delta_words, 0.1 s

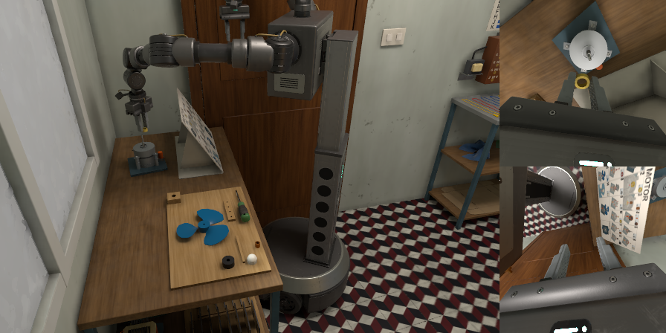R -64 310 1532, 0 100 0, -97 0 -26, 48. L -462 640 1394, 0 100 0, 46 0 89, 25. Base. Camera 842, -1 52 86, 100 2 0

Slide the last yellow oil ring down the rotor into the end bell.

R up 1 L left 14 down 1 away 9 ccw 8 close 5 B500500500
